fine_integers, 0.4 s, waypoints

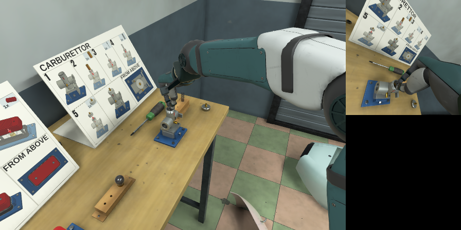R 642 130 133, 9 -6 -99, 95 29 7, 0, tips 14 35 125, 17 53 126, 6 43 73. Base. Camera 50 264 549, 77 -19 -60, -24 -97 -1
64231,13009,13316,18069,24399,114,0,1433,3491,12496,1652,5284,12594,646,4325,7265,0,0,0

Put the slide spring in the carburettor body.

77142,5210,12076,21350,22592,493,1463,1460,2645,12477,1481,6674,12515,646,4325,7365,-1,0,0
